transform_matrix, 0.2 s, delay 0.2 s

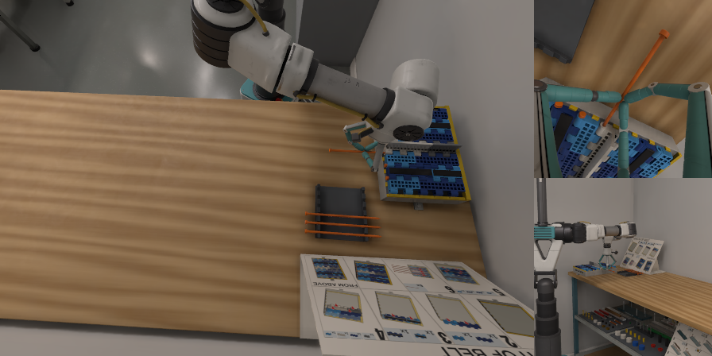R 573 -395 22, 2 1 -100, -50 87 0, 5, tips 0 -10 167, 7 5 166, -7 5 166. Base. Camera 511 -807 682, -19 28 -94, 84 55 0
matrix: -0.867 -0.498 0.020 0.573 -0.498 0.867 0.014 -0.395 -0.024 0.002 -1.000 0.022; gripper: 0.005; thumb: 0.000 -0.010 0.167; index: 0.007 0.005 0.166; middle: -0.007 0.005 0.166
base: 0.000 0.000 0.000

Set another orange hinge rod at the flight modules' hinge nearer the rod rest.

matrix: -0.867 -0.498 0.022 0.573 -0.498 0.867 0.014 -0.395 -0.026 0.001 -1.000 0.022; gripper: 0.014; thumb: 0.000 -0.016 0.167; index: 0.014 0.008 0.166; middle: -0.014 0.008 0.167
